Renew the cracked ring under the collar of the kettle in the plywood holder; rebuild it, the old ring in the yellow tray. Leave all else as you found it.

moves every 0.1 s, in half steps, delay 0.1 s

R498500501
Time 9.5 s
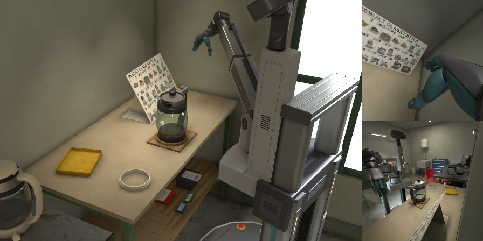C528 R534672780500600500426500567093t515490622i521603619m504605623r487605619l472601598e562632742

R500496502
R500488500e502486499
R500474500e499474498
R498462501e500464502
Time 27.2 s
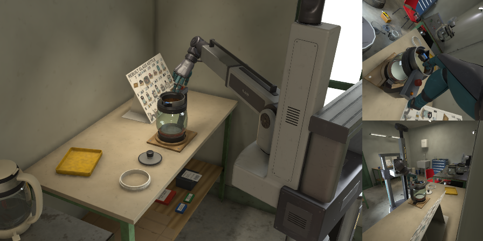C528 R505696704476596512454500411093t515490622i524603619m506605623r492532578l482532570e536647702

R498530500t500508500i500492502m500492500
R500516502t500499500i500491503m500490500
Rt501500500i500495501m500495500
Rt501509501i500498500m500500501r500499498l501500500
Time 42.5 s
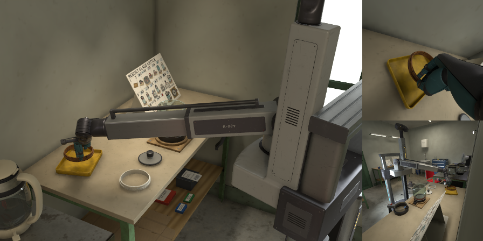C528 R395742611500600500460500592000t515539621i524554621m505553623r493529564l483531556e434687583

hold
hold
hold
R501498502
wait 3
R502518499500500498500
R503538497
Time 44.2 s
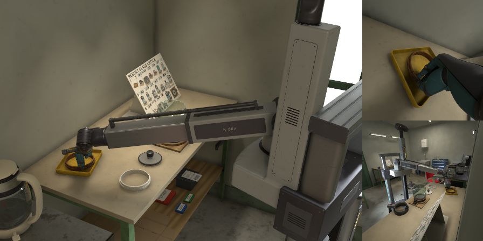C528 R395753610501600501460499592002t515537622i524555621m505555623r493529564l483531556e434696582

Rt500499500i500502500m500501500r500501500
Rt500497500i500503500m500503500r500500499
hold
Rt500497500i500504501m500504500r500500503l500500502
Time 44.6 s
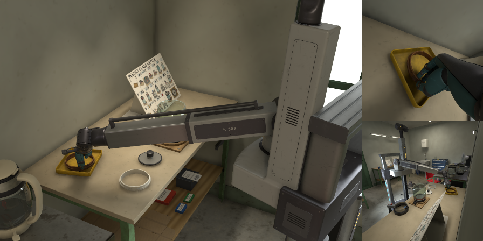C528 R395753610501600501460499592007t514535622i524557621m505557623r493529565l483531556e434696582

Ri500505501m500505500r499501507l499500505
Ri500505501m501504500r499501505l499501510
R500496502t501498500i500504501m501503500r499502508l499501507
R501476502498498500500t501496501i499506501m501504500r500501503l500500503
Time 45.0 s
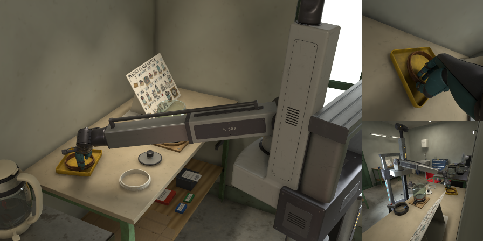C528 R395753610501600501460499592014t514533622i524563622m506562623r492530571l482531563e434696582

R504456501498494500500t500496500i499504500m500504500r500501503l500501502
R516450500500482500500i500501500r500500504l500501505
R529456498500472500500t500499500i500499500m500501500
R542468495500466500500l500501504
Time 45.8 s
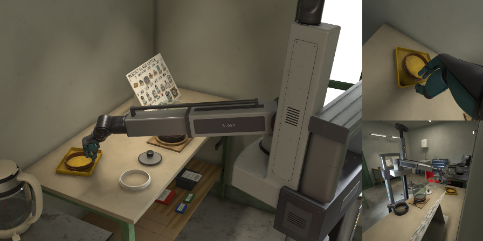C528 R409739609500600502429499571022t515529622i524566623m506566623r492531578l482532570e453685586

R552494496500466500500
R554496496498466500500
R556498497498464500500
R556500497498464500500
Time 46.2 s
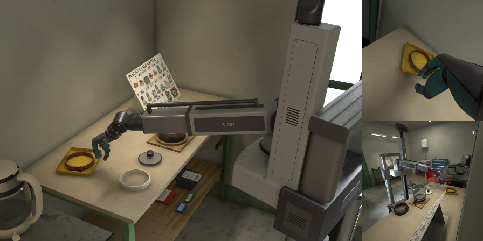C528 R421738607500600501413499549022t515529622i524566623m506566623r492531578l482532570e469683589

R555500494498466500500
R554500496499466498500
R554500496499464498500
R556500497498464500500
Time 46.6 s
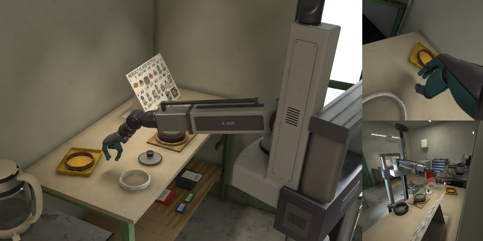C528 R433738606500600501403500524022t515529622i524566623m506566623r492531578l482532570e483682594

R556502497498466500500
R554502496500466500500
R554502496498464500500
R554502496499464498500
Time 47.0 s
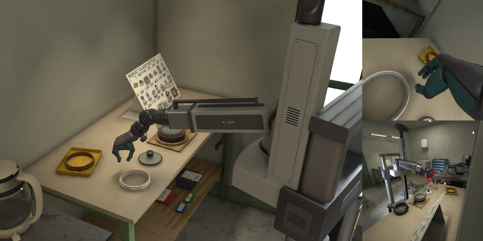C528 R445738604499600501400500498022t515529622i524566623m506566623r492531578l482532570e495682598

R554502496499464498500
R554502496498464500500
R556504497498464500500
R554508496499464498500
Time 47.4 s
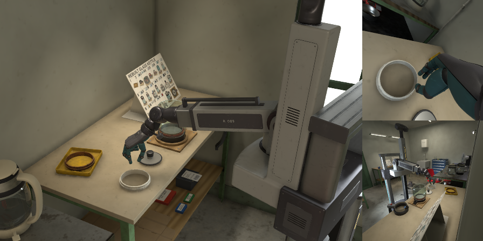C528 R457738603499600501405499470022t515529622i524566623m506566623r492531578l482532570e504682603

R552510496499466498500
R544512498499470498500
R533514499499476498500
R518512500499486498500
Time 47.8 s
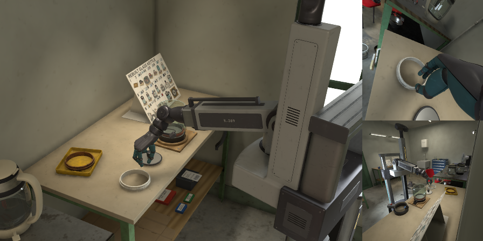C528 R468740601499600500414499448022t515529622i524566623m506566623r492531578l482532570e511684607

hold
hold
hold
hold
R500520502
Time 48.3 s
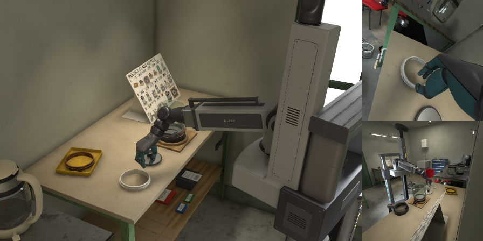C528 R469742601500600500417500445022t515529622i524566623m506566623r492531578l482532570e511685608

R502542500
R500546500
R500540502t500502500i500497500m500498500
R501532502t500505500i500494499m500495500
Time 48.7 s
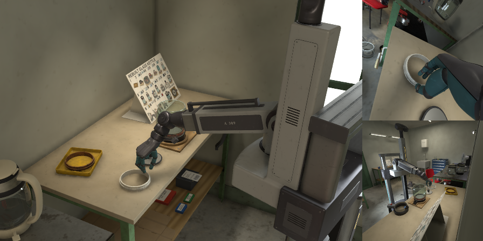C528 R469749601500600500416500445022t515529622i524566623m506566623r492531578l482532570e511691608

R501524502t500505500i500494499m500495500
R500512502t500505500i500496499m500495500
Rt500504500m500495500
Rt500504500m500495500
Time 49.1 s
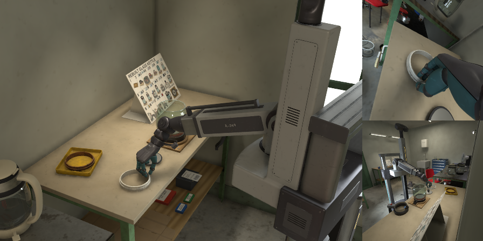C528 R469754601500600500416500445011t515534622i524560622m506561623r492531578l482532570e511695608

Rt500505500m500495500
Rt500505500m500494500
Rt500500499m500499499
Rt500504498i500503501m500497498
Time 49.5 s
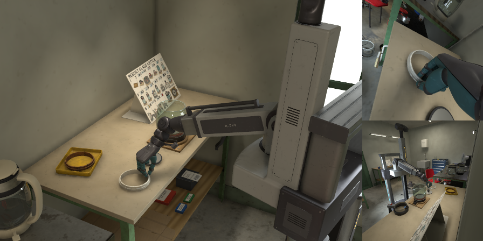C528 R469754601500600500416500445004t515538623i524559622m506556624r492531578l482532570e511695608

Rt501508496i500501500m500496497r500500497l501499498
Rr500499496l501499496
Rm499495498r500499496
Rt500507498i499498500r500499496l501499497
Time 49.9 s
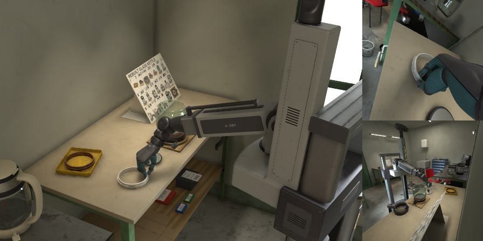C528 R469754601500600500416500445002t516541621i524561622m507555623r492531576l482532568e511695608

Rt500508498i499497500m499494498r500499496l501500496
R501496502t500509497i499496499m500494497r500499496
R501476502t500510496i500495499m500493497r500499496l501500497
R501450504t501512495i500494498m499491496r500499496l501500497
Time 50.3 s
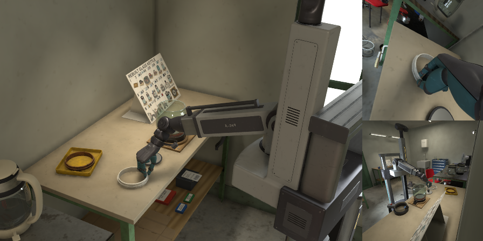C528 R469754601500600500416500445001t516542621i523561623m506554623r492529572l483531563e511695608

R505428513t501513495r500499496l501500497
R511414525t501514494m499490495r500500496l501500497
R520414539
R529420554i499494499r500500497l500500498
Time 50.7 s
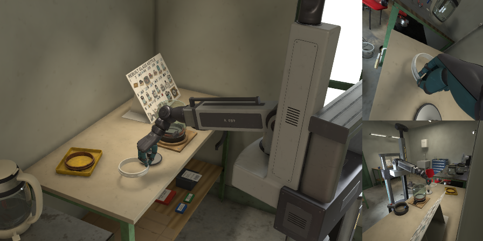C528 R471739604500600500416500445000t516542621i524560622m506554623r492528567l483531559e513682610

R532430567
R536438574r499500497
R539446579
R540450583500502500500
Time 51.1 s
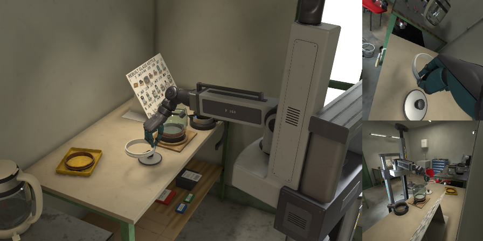C528 R478723617500600500416500445000t516542621i524560622m506554623r492528565l483531557e519669620

R538452583500512498500
R540452583500524498500
R542450584500532498500
R540452583500534500500
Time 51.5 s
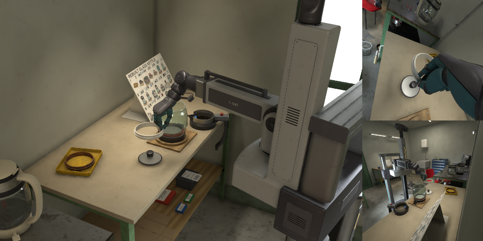C528 R487711635500600500412500453000t516542621i524560622m506554623r492528564l483531557e527660633

R538452583500532500500
R539452581502532499500
R540452583502534499500
R540452583500534500500
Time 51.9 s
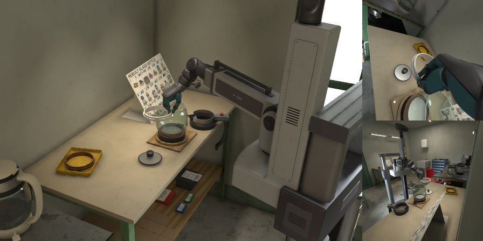C528 R496700653500600500403500477000t516542621i524560622m506554623r492528564l483531557e537651642

R541456588500532500500
R542470586500532498500
R539500579500532498500
R532528567502530500500
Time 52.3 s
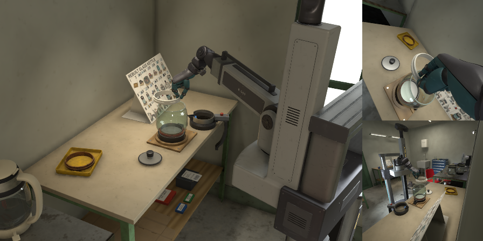C528 R505691671500600499400500502000t516542621i524559622m506554623r492528564l483531557e545644653

R519538543502522500500t500513494l501500500
R507536516502514500500
R501524504
R500508502500502498500
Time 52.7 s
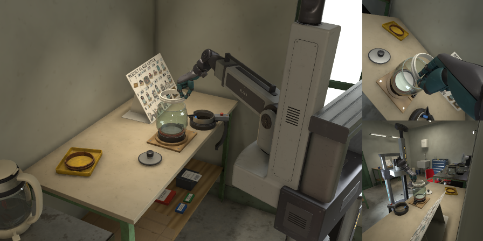C528 R510698680499600500402500519000t515542621i524559622m506554623r492528564l483531557e549649656

hold
hold
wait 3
R498502501
hold
